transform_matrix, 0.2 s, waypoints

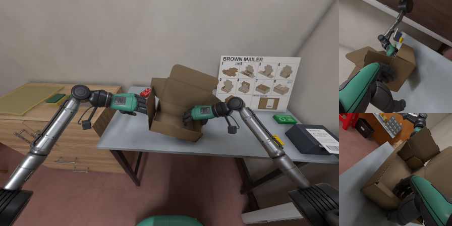R 531 -115 29, 23 20 -95, 10 97 23, 47, tips 15 16 125, 21 78 126, 4 78 125, -13 79 122, -28 80 109. L 530 130 110, 43 -33 -84, 16 94 -29, 57, tips 15 -11 124, 21 -83 125, 4 -82 126, -13 -83 122, -28 -85 109. Base. Head 0 34. Camera 158 0 468, 72 0 -69, 0 -100 0
right matrix: -0.970 0.095 0.225 0.531 0.142 0.969 0.203 -0.115 -0.199 0.229 -0.953 0.029; gripper: 0.047; thumb: 0.015 0.016 0.125; index: 0.021 0.078 0.126; middle: 0.004 0.078 0.125; ring: -0.013 0.079 0.122; little: -0.028 0.080 0.109
left matrix: -0.887 0.165 0.431 0.530 0.014 0.943 -0.331 0.130 -0.461 -0.288 -0.839 0.110; gripper: 0.057; thumb: 0.015 -0.011 0.124; index: 0.021 -0.083 0.125; middle: 0.004 -0.082 0.126; ring: -0.013 -0.083 0.122; little: -0.028 -0.085 0.109
base: 0.000 0.000 0.000
head: -0.002 0.601

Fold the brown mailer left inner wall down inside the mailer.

right matrix: -0.968 0.094 0.232 0.529 0.142 0.970 0.198 -0.115 -0.206 0.225 -0.952 0.027; gripper: 0.044; thumb: 0.015 0.018 0.124; ring: -0.013 0.078 0.122
left matrix: -0.887 0.165 0.431 0.528 0.015 0.944 -0.330 0.132 -0.461 -0.286 -0.840 0.110; gripper: 0.058; index: 0.021 -0.084 0.125; ring: -0.012 -0.084 0.122
head: 0.002 0.589
